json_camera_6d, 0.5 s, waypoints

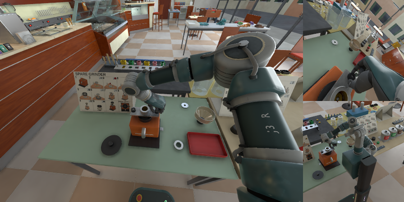R 29 52 552, 1 70 72, 99 -8 7, 9, tips 15 30 124, 16 64 125, 7 44 70, -10 40 62, -21 39 56. Base. Head 6 46. Camera 635, 0 -69 -72
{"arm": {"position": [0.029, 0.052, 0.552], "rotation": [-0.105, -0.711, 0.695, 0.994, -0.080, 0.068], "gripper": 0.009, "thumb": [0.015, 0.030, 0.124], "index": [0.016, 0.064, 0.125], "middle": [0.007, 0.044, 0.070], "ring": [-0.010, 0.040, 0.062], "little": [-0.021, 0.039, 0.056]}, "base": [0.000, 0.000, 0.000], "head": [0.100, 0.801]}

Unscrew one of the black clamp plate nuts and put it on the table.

{"arm": {"position": [0.030, 0.051, 0.553], "rotation": [-0.852, -0.375, 0.365, 0.524, -0.609, 0.595], "gripper": 0.000, "thumb": [0.016, 0.046, 0.119], "index": [0.018, 0.049, 0.120], "middle": [0.007, 0.044, 0.066], "ring": [-0.009, 0.041, 0.057], "little": [-0.021, 0.040, 0.052]}, "base": [0.000, 0.000, 0.000], "head": [0.100, 0.801]}
